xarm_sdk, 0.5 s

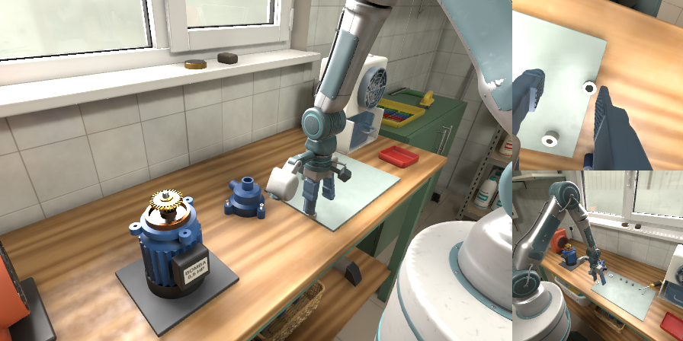R 439 107 41, 1 0 -100, -39 92 0, 71. Base. Camera -127 487 539, 81 -31 -50, -35 -94 3
arm.set_servo_cartesian([438.6, 107.0, 40.7, -179.8, 0.4, -157.2])
arm.set_gripper_position(674)
base.move(0.0, 0.0, 0.0)

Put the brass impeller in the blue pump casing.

arm.set_servo_cartesian([427.0, 148.6, 145.3, -179.8, 0.2, -157.2])
arm.set_gripper_position(679)
base.move(0.1, -0.1, 0.0)
